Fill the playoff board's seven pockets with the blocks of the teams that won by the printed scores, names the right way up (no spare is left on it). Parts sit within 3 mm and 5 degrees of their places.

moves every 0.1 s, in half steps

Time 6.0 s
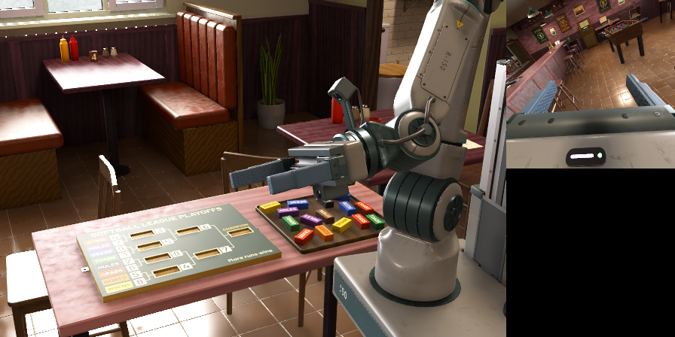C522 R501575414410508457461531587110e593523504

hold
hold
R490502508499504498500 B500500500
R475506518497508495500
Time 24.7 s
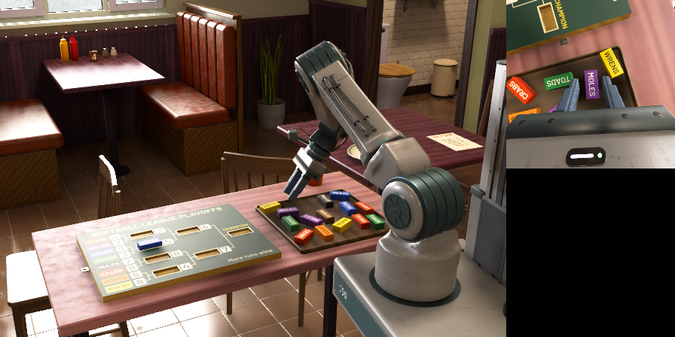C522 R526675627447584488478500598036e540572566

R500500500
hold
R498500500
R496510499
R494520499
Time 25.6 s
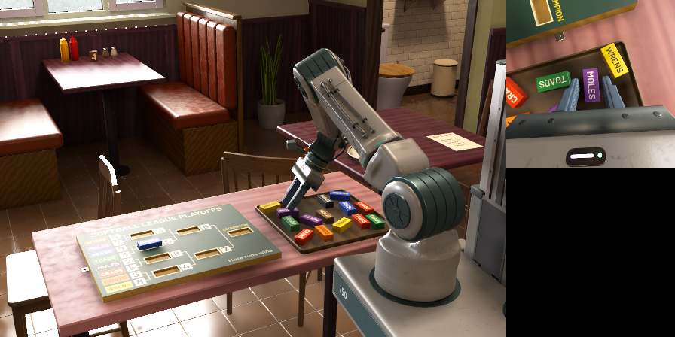C522 R525683627447584488478500598036e539577568

R498512500
hold
hold
hold
R500500500500500502464
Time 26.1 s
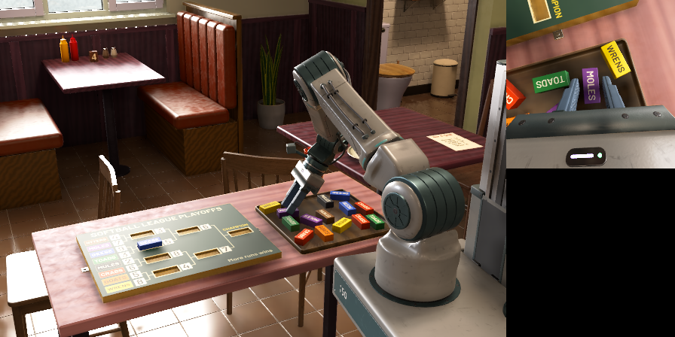C522 R525685627447584488478500598036e539578569

hold
hold
hold
R500494500
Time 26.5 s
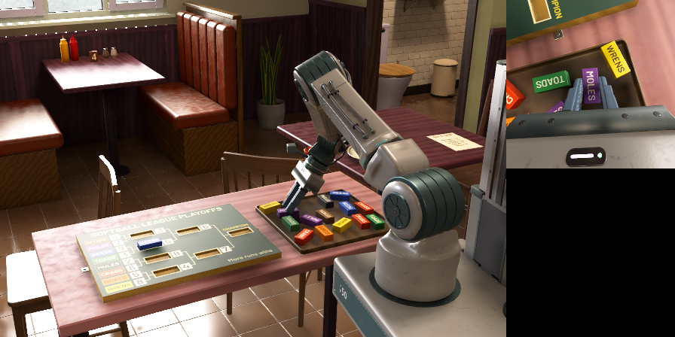C522 R525684627447584488478500598024e539578569

R500482500
R499466498
R493452496
R471448491500498498500
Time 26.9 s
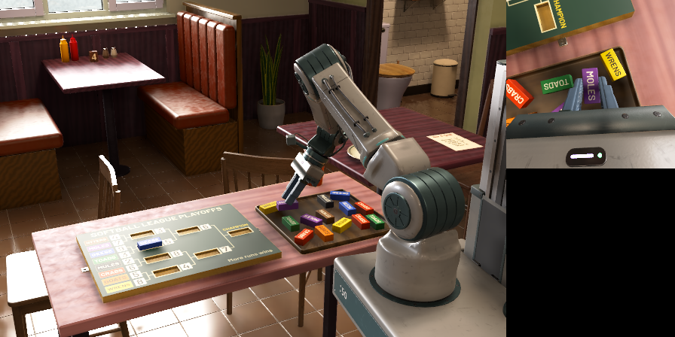C522 R524677626447584488478500598024e539574567

R443454482500496498500
R416466473498494500500
R402476469498494500500
R395486468500492500500e451494463
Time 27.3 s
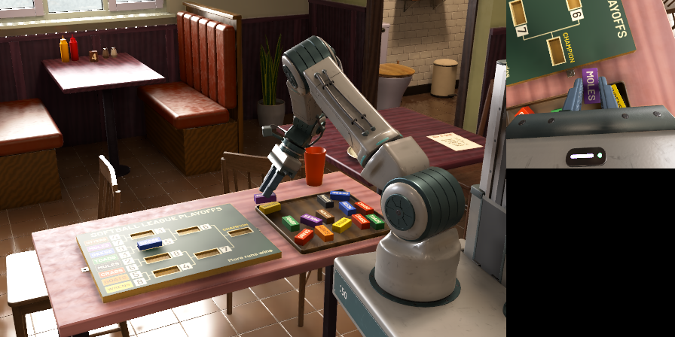C522 R506670621448584485474501596024e532568560

R393492465502492500500e451498465
R393498467500494500500e454504468
R393500467500494500500e457508473
R393504467500492500500e457516475
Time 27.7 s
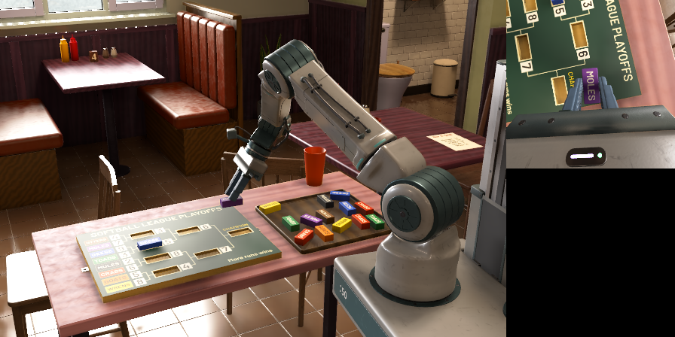C522 R486670615449584483469500595024e522569553

R393508465500492502500
R393512465500492502500
R395514468502494500500
R395514468502494500500
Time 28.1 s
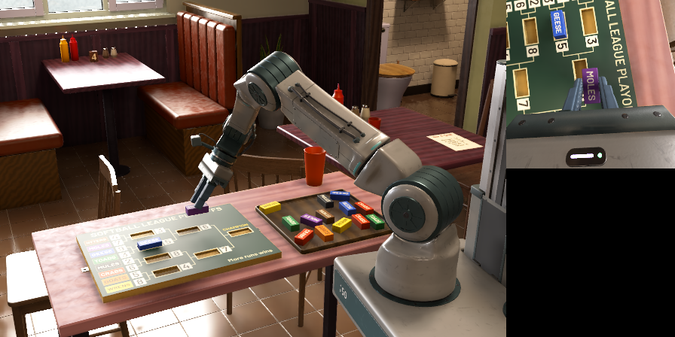C522 R461673607450584480464500593024e514574548

R395518466500492500500
R401520469500492502500
R410518471500494502500
R429514478500496502500
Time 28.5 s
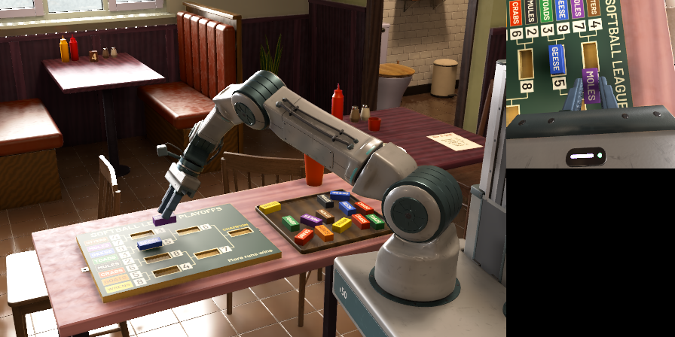C522 R441677601451584477459500591024e507583546

R452510484500496500500
R475506492
hold
R500500500
hold
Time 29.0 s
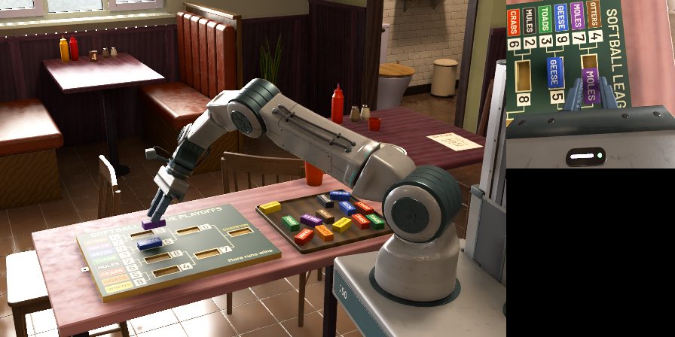C522 R436678599451584477457500591024e505587545

hold
R495502497
R485504492
R473508485
R467510484502498500500
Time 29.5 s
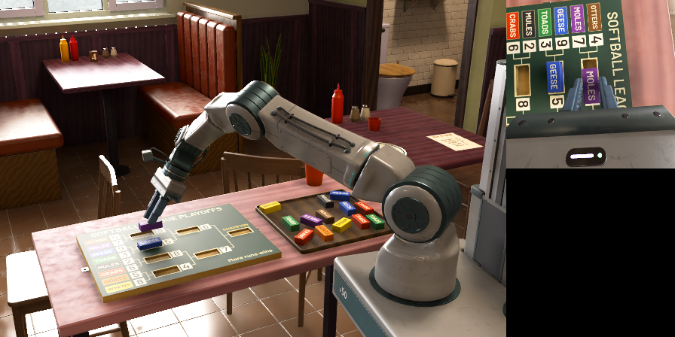C522 R433679598451584477457501590024e503589545

R473510485e484520492
R482512489
R493514496
R496514499
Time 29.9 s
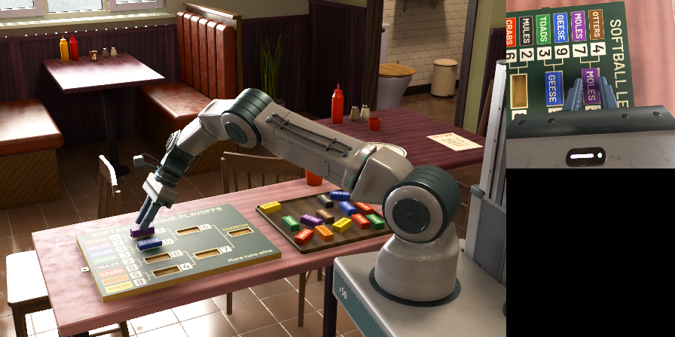C522 R429681595451584477457500590024e501592543

R500516500
R500516500
R500510500
hold
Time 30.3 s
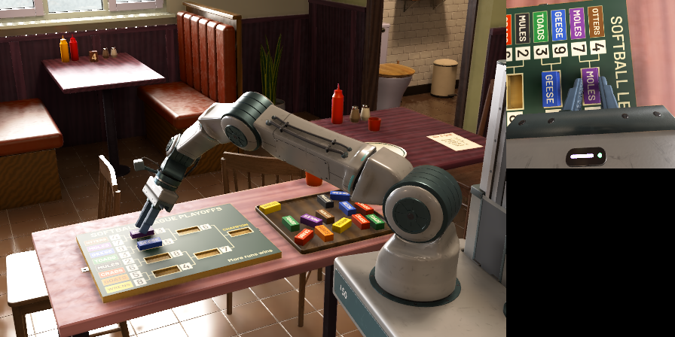C522 R429684595451584477457500590024e501594544

hold
R502506500500500500510
hold
hold
hold
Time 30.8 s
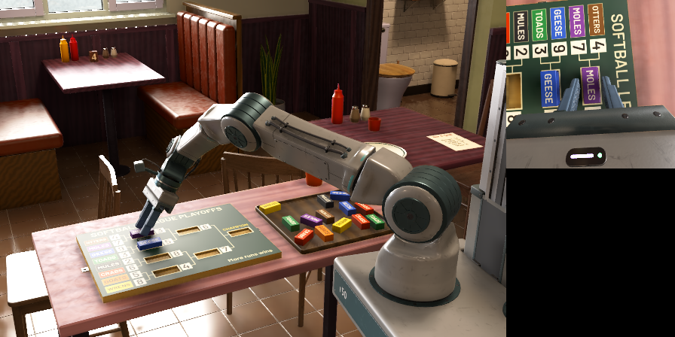C522 R429684595451584477457500590034e501594544

hold
hold
R500488500
R502476500
R512462503499504498500
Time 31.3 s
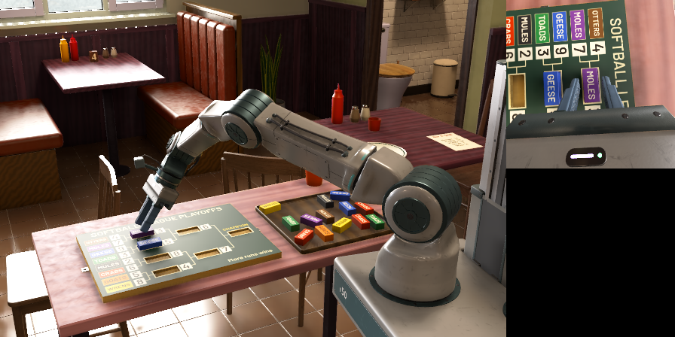C522 R429682595451584477457500590034e501592544

R530458505499508496500
R558460515500516494500
R583472521500522492500
R601482525499528489500
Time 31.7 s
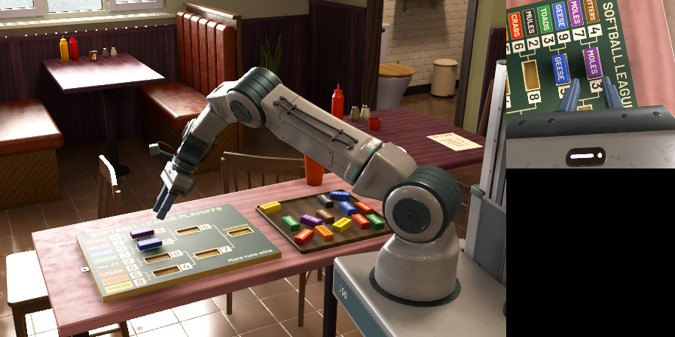C522 R443674599453586483469502595034e504580541

R607490527499530489500e520446486
R609494525500530490500
R609496525500530490500
R609496527500532492500
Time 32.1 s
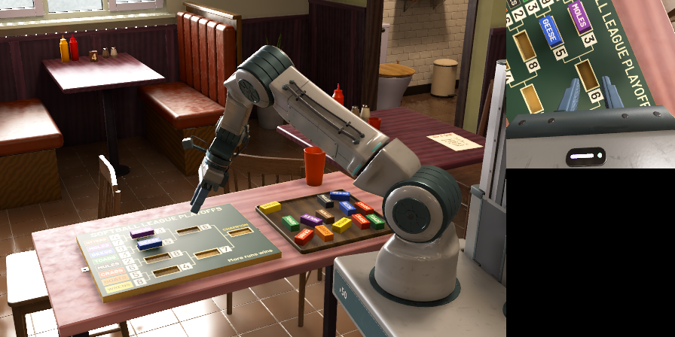C522 R466672604456590493491504600034e509569539

R609498527500532492500
R609498527500532492500
R609498527501530494500e522476503
R609500527501532494500
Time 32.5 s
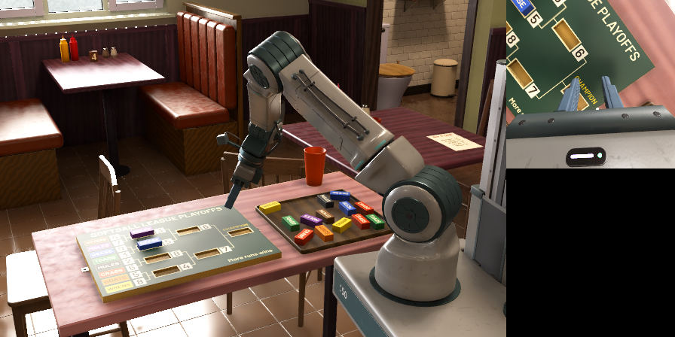C522 R489672610460591503515503599034e515563540

R609500527501532494500
R609500527503532497500
R609500527502532499500
R609502527502532499500
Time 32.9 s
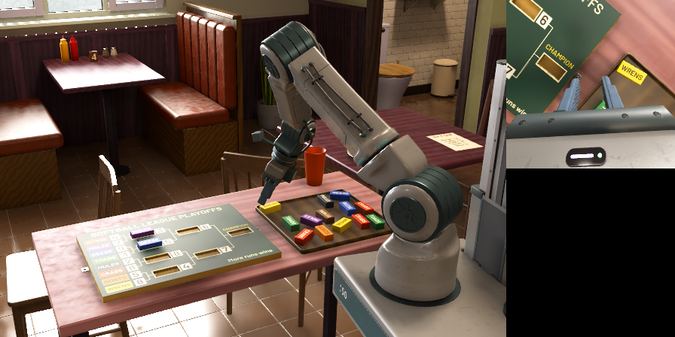C522 R512672616464592514538501593034e521559543

R609502527502532499500
R609502527504532499500
R609502527504532501500e531500526
R609504527503532503500
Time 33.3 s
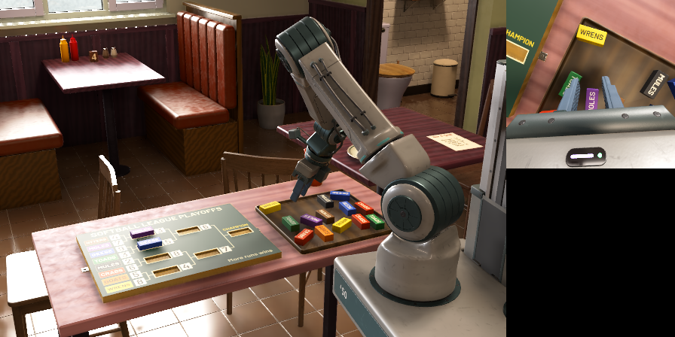C522 R535672621468591524558499581034e528557548

R607506527505532503500
R609506527505532503500
R609506527505532503500
R609506527505532505500
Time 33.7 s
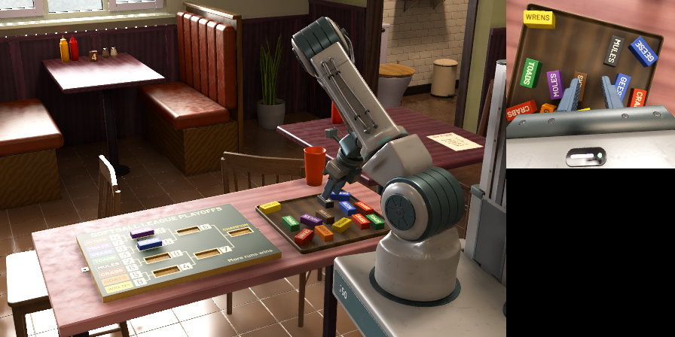C522 R557674627472589535576498565034e537558555

R607504527507530506500e541514535
R599504525507530506500
R583506521507528506500
R560504515505520505500
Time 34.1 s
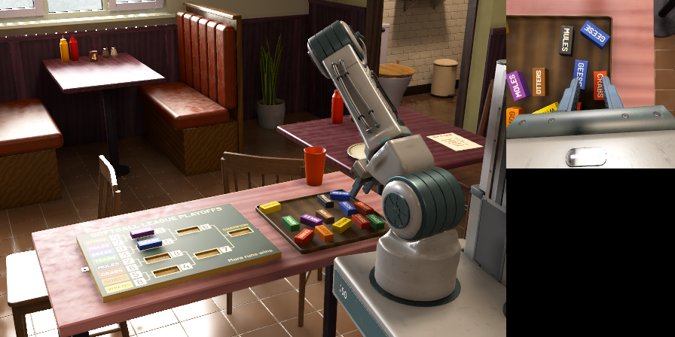C522 R577675632476587544588499548034e546561562

R537502509503512503500
R516500504501506502500
hold
hold
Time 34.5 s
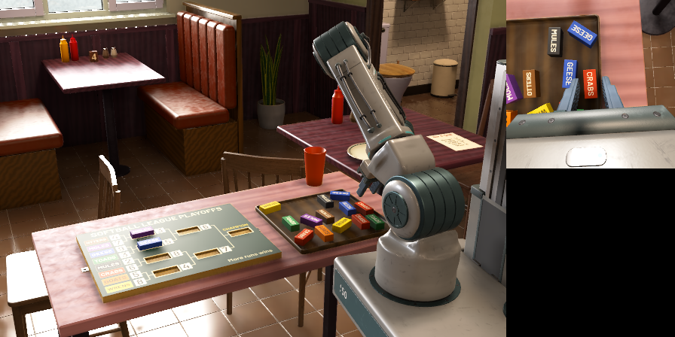C522 R580675632477586546589500545034e549562563

hold
hold
R501510496
R502520492500502500500
R502532492
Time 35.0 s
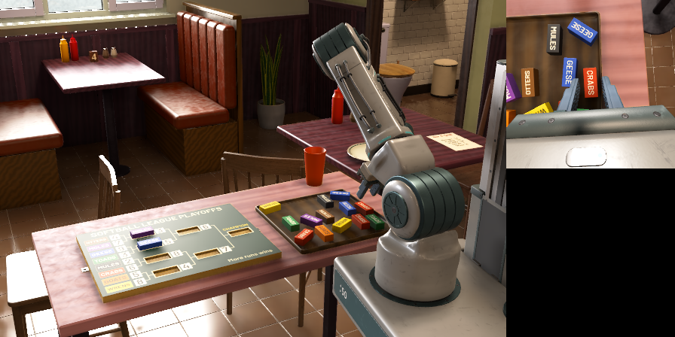C522 R580677632477586546590500544034e548563564

R500536494
R501532496
R500522498
R500512498
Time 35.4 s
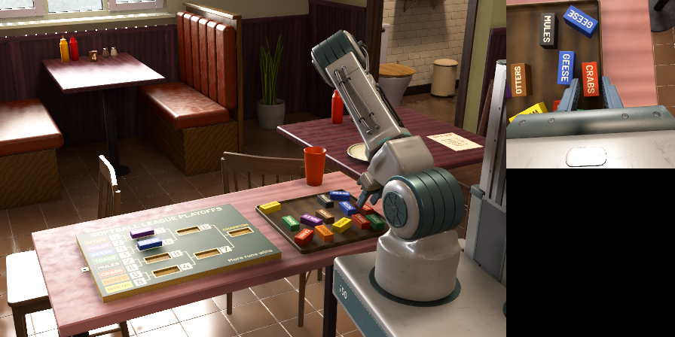C522 R580683631477586546590500544034e548567567

hold
R500500500
hold
R500500500500500500466
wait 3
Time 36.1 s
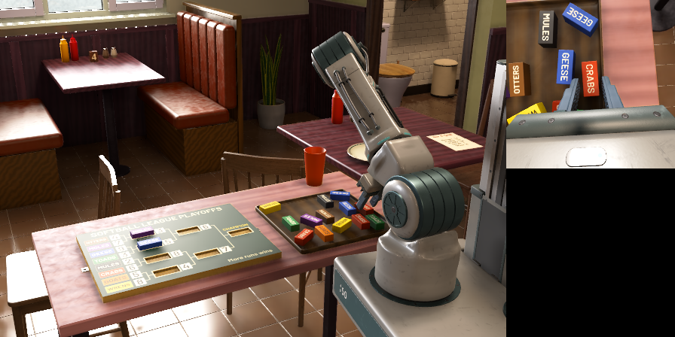C522 R580684631477586546590500544034e548567567

hold
hold
R500496500
R500488500
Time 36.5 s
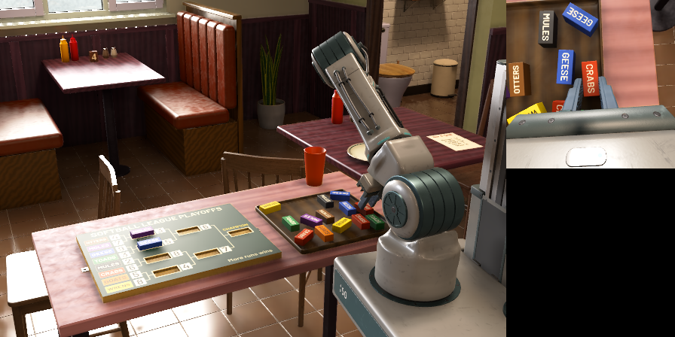C522 R580684631477586546590500544024e548567567

R498476500
R495460497
R487450493499496498500
R464452481497488495500e477462461
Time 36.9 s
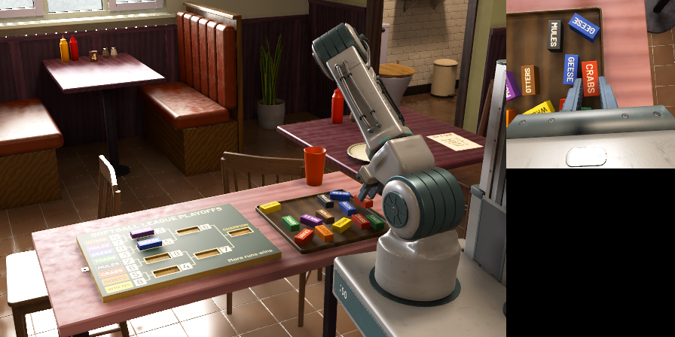C522 R579677630477586546589500545024e548561563

R435464469496480493500
R411476459494472492500
R402486453494468492500
R399492452494466492500
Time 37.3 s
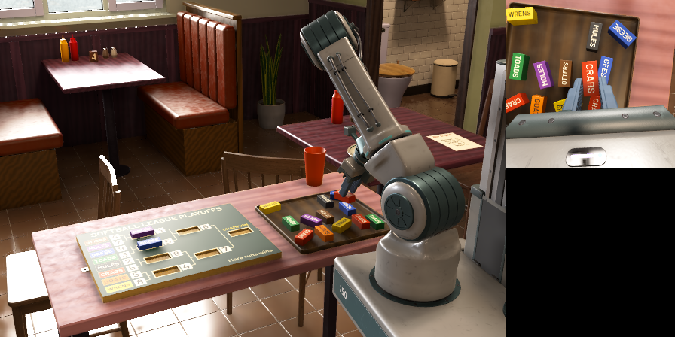C522 R563671622474589538579497561024e540554553

R397496452493464494500
R397496452493464494500
R399498450493464496500
R397498450495464497500e463492460
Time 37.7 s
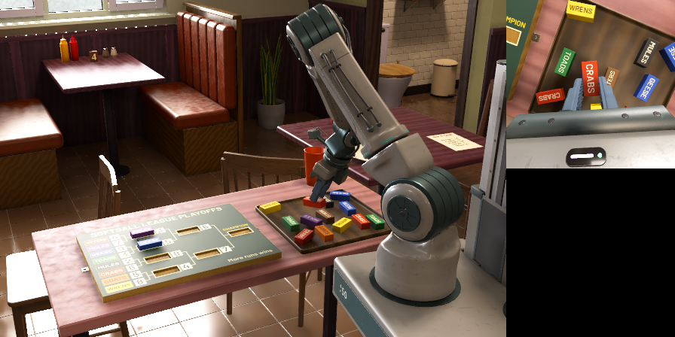C522 R541670612470592526561497579024e533550544

R397500450496464499500
R397502450496466499500
R399502452496466499500
R397504452496464501500
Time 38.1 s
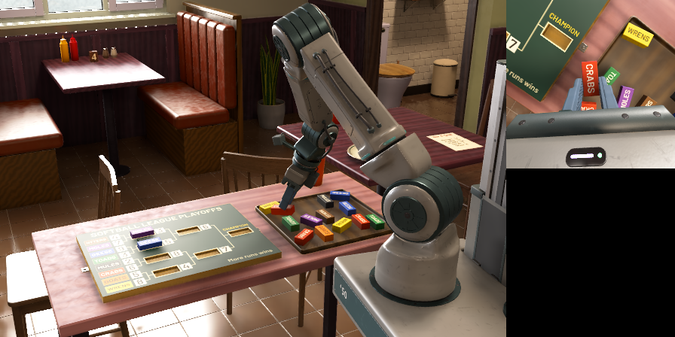C522 R520670602466593515539499592024e526549536

R397506452496464501500
R399506450497464503500
R399508450497464503500
R399508452499464506500
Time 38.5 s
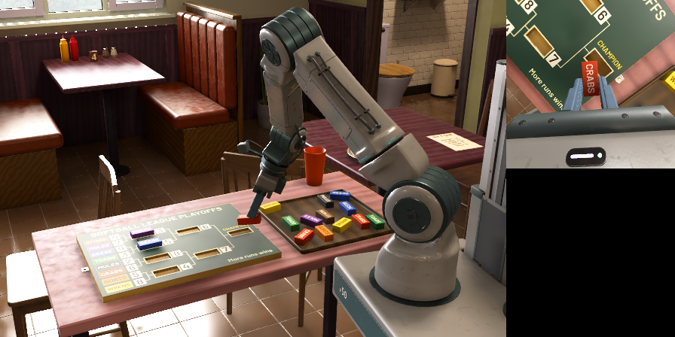C522 R498672591462592503513502599024e520551531

R399510452499464506500
R399510450498464508500e469520484
R399510450498466508500e467524485
R399512450500466510500e470526488
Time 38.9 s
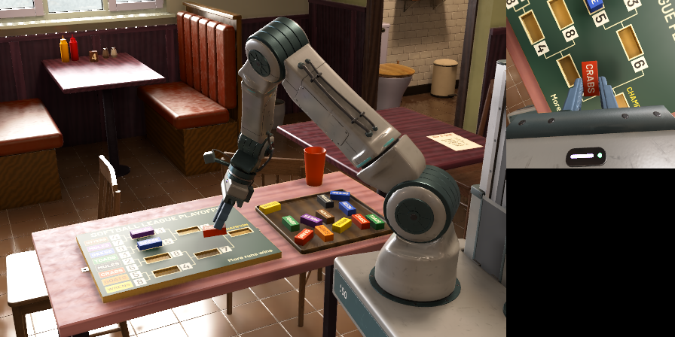C522 R477674581458590491487503599024e513555528

R402512453500466510500
R408512456499466512500
R420510464501470511500
R445506474501478511500
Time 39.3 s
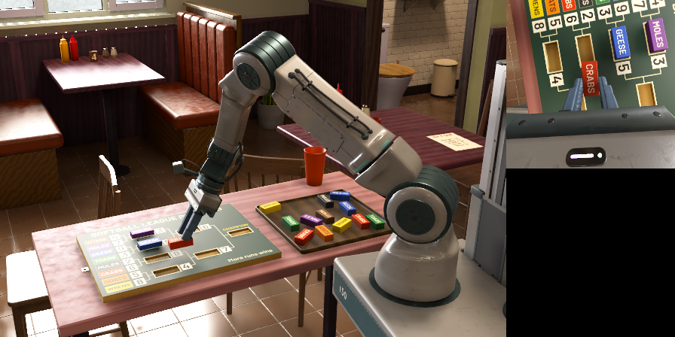C522 R458677572455587481464501593024e508561527

R467504482500486506500
R485500492499494504500
hold
hold
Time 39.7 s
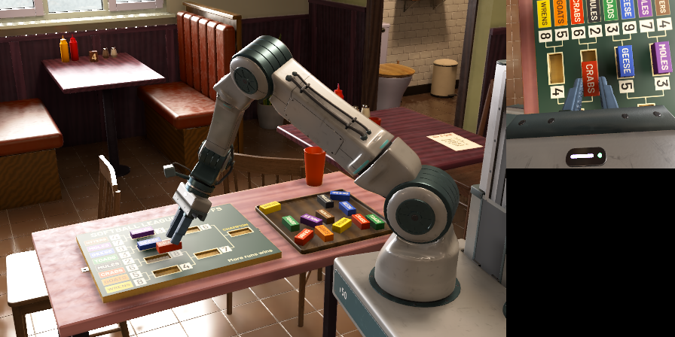C522 R453677569453586478458500591024e507563528

hold
hold
R495502497
R487504493500498500500
R474508487
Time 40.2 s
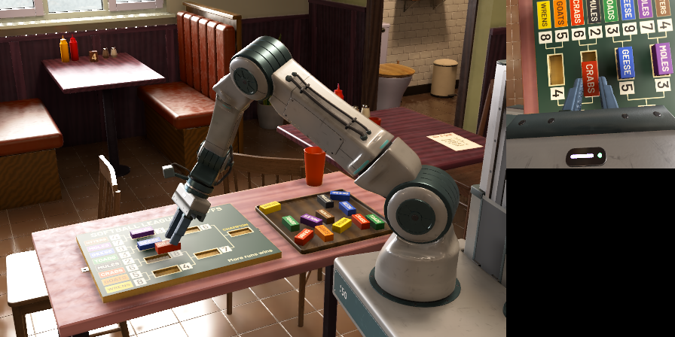C522 R452678569453586478457500590024e507563527

R469510484
R472512487
R484512492
R493514496
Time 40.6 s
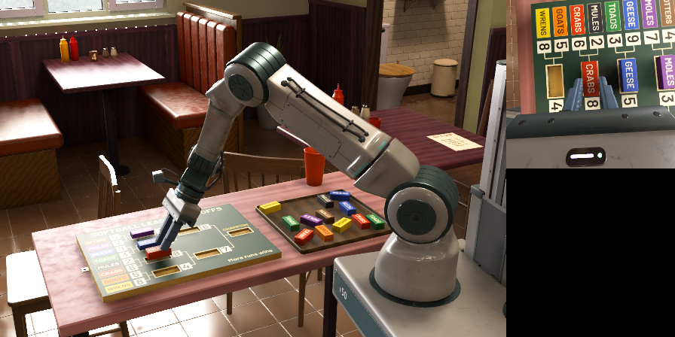C522 R447680566454586478457500590024e504566526

R499514498
R500516500
R500516500
hold
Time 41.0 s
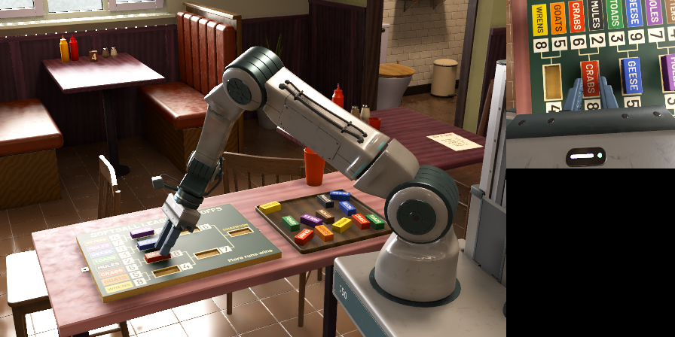C522 R446683566453586477457500590024e503568527

hold
R502506500500500500512
hold
R500504500
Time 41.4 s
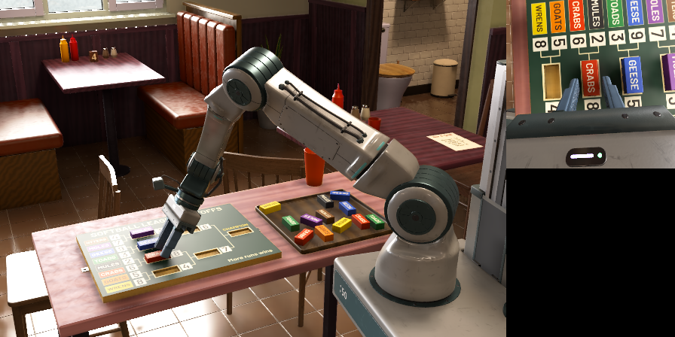C522 R446684566453586477457500590036e503568528

hold
hold
hold
R500488500
R502476500
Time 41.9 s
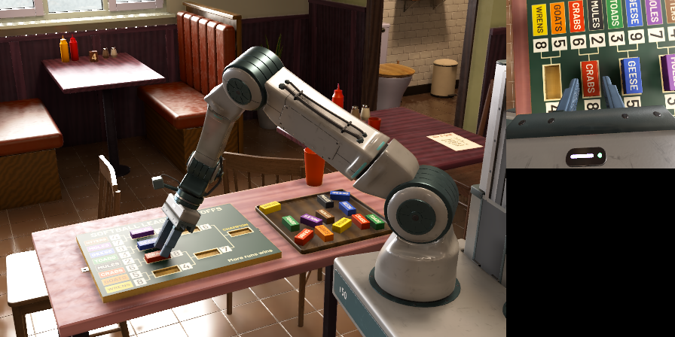C522 R446683566453586477457500590036e503568527

R511462505500504500500
R526456513500508502500
R549460527497518505500
R570470540494526509500e539462518
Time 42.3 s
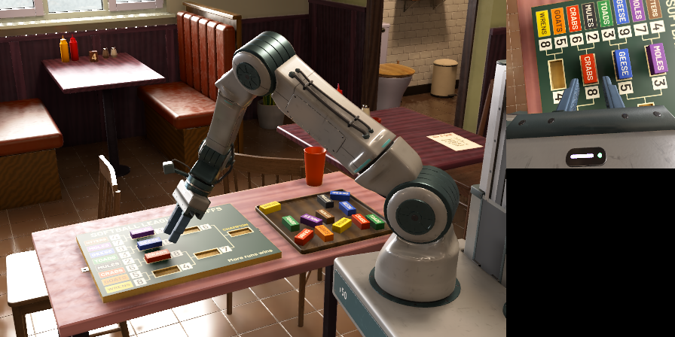C522 R453674570449584481466501594036e508560527

R585480548494532509500
R589486549496536509500
R593492550498538508500
R593494550498538508500
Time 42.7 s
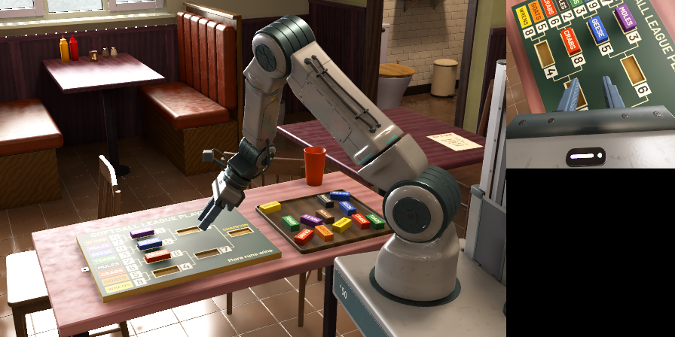C522 R472671580440580493491502600036e517554532

R592494552499538506500
R592496552501538504500
R592496552501538502500
R594498552501538502500
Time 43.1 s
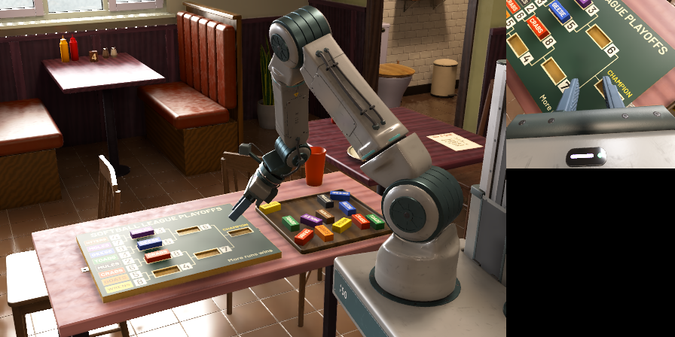C522 R492670591438578511519502598036e525550537

R594498552502538500500
R595500550502538500500e519498515
R595500550502538499500
R596502553502538499500
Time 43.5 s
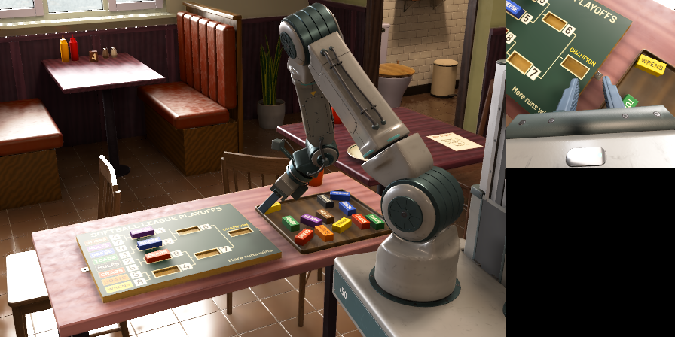C522 R512670602444578528545500589036e530549540

R598502551502538499500
R598504551501538496500
R597506549499538496500
R597506549497538495500
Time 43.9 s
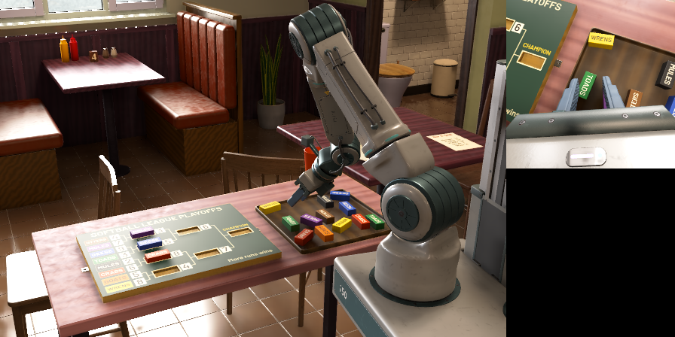C522 R530671611454579541565499576036e535550545

R599508549497538495500
R599508549497538497500
R598508547495538497500
R598508545491538496500
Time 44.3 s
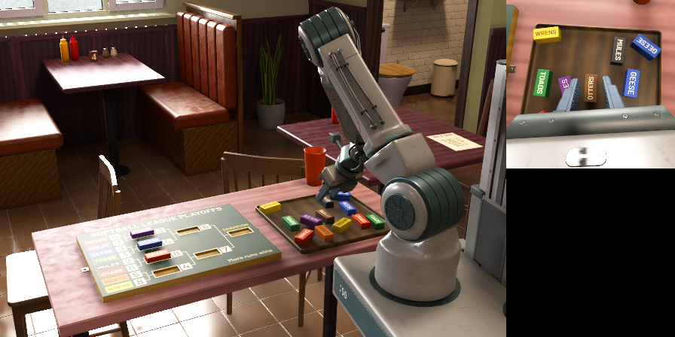C522 R553673623471582550585499552036e540553551

R591508541491536496500
R580508536490534498500
R558506525492526498500
R535504515494516499500
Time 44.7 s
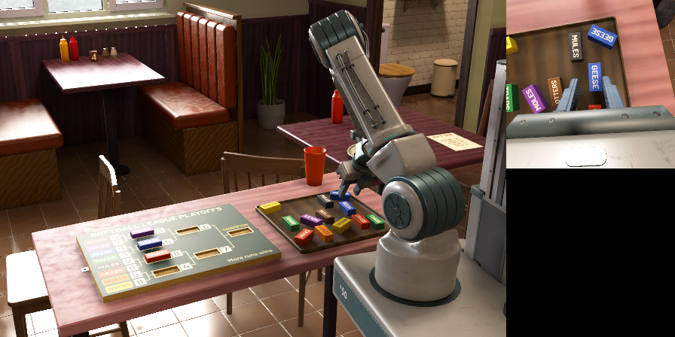C522 R568675629483585549595500533036e545555556

R515502506
hold
R500500500
hold
R500500502
R497508505
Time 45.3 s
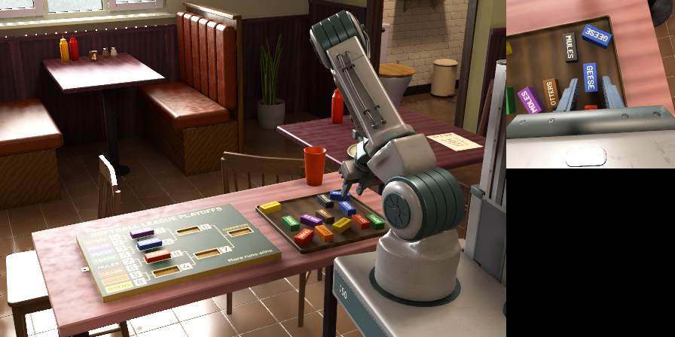C522 R569675630484586549595500531036e546555557

R493520513
R490532516
R492540516
R495536511
